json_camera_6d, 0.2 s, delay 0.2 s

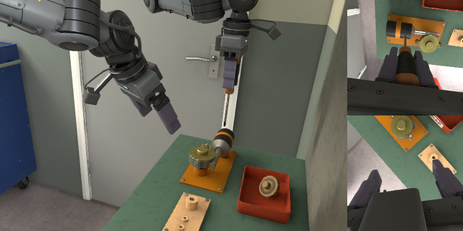R -33 3 643, 37 68 64, 61 34 -72, 94. L 146 -86 777, -4 91 40, -40 35 -85, 28. Base. Camera 461, 5 -92 -40
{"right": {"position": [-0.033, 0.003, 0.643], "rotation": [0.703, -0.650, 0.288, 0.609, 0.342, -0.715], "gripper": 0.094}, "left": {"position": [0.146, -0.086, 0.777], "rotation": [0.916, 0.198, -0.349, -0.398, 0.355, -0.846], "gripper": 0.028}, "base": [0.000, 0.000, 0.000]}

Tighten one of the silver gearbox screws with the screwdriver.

{"right": {"position": [-0.032, 0.003, 0.643], "rotation": [0.703, -0.650, 0.288, 0.609, 0.342, -0.716], "gripper": 0.094}, "left": {"position": [0.140, -0.083, 0.775], "rotation": [0.916, 0.198, -0.349, -0.398, 0.355, -0.846], "gripper": 0.000}, "base": [0.000, 0.000, 0.000]}
